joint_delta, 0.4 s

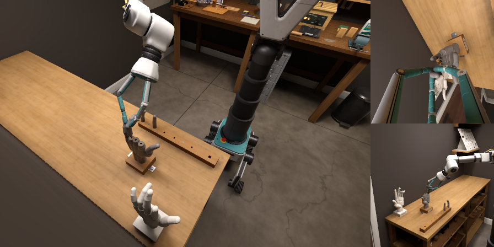R joints 48 72 -58 114 -139 54 115, 610 -331 226, 71 -1 -70, -30 90 -32, 11, tips 0 -10 199, 9 5 199, -13 7 199. Torso joints 451. Base. Camera 871 -26 653, -60 -25 -76, -43 90 3

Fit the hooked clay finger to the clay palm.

R493502498505481489505489t499511497i487492495m516491494 B500500500
